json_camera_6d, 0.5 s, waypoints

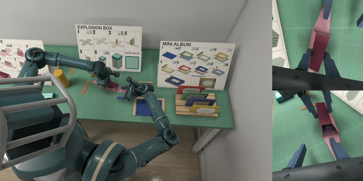R -93 14 1178, -73 11 67, 33 -81 48, 63. L -177 -48 1194, 9 34 94, -32 90 -29, 34. Base. Camera 1056, -3 -52 -85
{"right": {"position": [-0.093, 0.014, 1.178], "rotation": [-0.599, -0.574, -0.559, 0.327, -0.812, 0.484], "gripper": 0.063}, "left": {"position": [-0.177, -0.048, 1.194], "rotation": [0.945, 0.270, -0.185, -0.316, 0.902, -0.294], "gripper": 0.034}, "base": [0.000, 0.000, 0.000]}

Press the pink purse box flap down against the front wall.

{"right": {"position": [-0.093, 0.014, 1.178], "rotation": [-0.599, -0.574, -0.559, 0.327, -0.812, 0.484], "gripper": 0.063}, "left": {"position": [-0.177, -0.049, 1.196], "rotation": [0.945, 0.269, -0.186, -0.313, 0.910, -0.271], "gripper": 0.031}, "base": [0.000, 0.000, 0.000]}
